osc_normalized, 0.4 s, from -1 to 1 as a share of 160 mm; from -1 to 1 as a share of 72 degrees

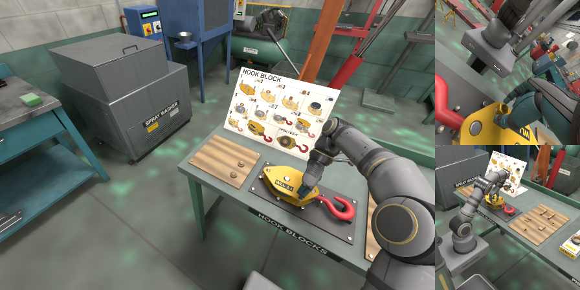R 428 137 67, 0 0 -100, -98 19 0, 16, tips 13 20 105, 13 59 106, 5 36 62. Base. Camera 10 203 589, 61 38 -70, 53 -85 0

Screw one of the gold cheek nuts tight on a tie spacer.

[-0.003, 0.002, 0.007, 0.000, 0.000, -0.005, 0.79, 0.001, 0.037, 0.000, 0.000, -0.036, 0.000, 0.000, 0.000, 0.000, 0.000, 0.000, 0.000]
